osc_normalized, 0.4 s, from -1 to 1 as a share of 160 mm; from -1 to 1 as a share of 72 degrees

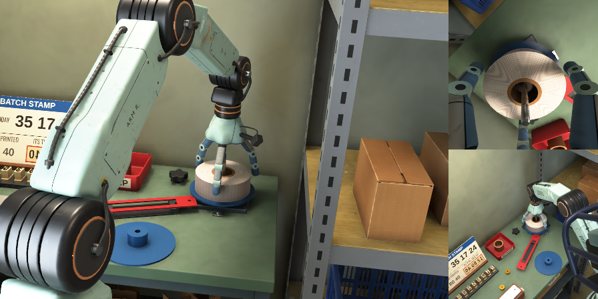R 519 -264 65, 0 0 -100, -25 97 0, 142, tips 0 -80 147, 70 40 147, -70 40 147. Base. Camera -643 -159 659, 91 -8 -41, -6 -100 5

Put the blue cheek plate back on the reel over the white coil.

[-0.004, -0.001, 0.213, 0.000, 0.000, 0.000, -1.00, 0.000, 0.000, 0.000, 0.000, 0.000, 0.000, 0.000, 0.000, 0.000, 0.000, 0.000, 0.000]
